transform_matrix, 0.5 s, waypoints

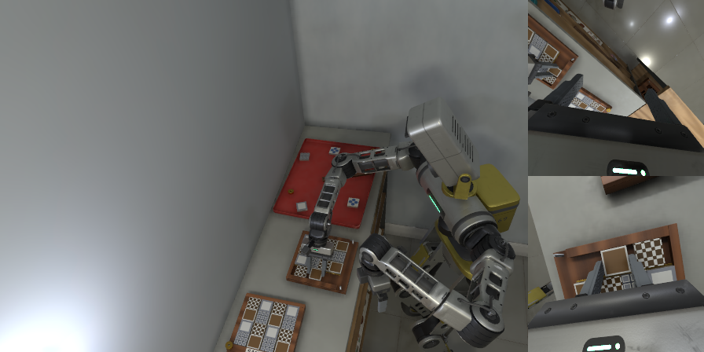R 519 -44 39, 22 37 -90, 86 -52 0, 44. L 401 221 298, 0 0 -100, 0 100 0, 110. Base. Camera 649 830 1466, -2 -71 -71, -97 19 -16
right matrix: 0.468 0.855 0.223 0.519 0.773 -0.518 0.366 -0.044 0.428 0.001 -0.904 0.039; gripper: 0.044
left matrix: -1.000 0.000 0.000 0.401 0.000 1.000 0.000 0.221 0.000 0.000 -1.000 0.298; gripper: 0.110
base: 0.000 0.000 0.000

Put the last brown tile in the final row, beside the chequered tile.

right matrix: 0.450 0.856 0.256 0.530 0.742 -0.518 0.426 -0.050 0.497 -0.002 -0.868 0.035; gripper: 0.059
